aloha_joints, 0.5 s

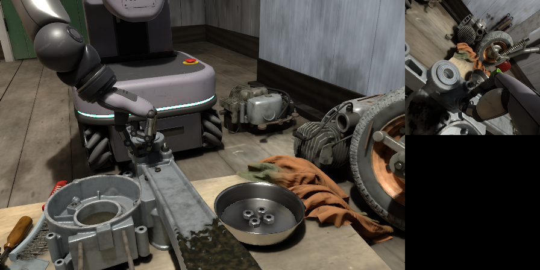R joints 109 24 24 78 12 -34 -103, 536 -99 210, 1 0 -100, 20 98 0, 3, tips 14 28 104, 13 50 106, 6 38 55, -8 36 48. Torso joints 157. Camera 1096 -178 465, -87 30 -39, 34 94 -4
[1.900, 0.422, 0.417, 1.362, 0.208, -0.596, -1.799, 0.04, 0.014, 0.028, 0.104, 0.013, 0.050, 0.106, 0.006, 0.038, 0.055, -0.008, 0.036, 0.048, 0.157]

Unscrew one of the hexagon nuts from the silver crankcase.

[1.957, 0.455, 0.398, 1.512, 0.289, -0.351, -1.672, 0.08, 0.013, 0.025, 0.104, 0.013, 0.052, 0.106, 0.006, 0.038, 0.055, -0.008, 0.035, 0.049, 0.156]
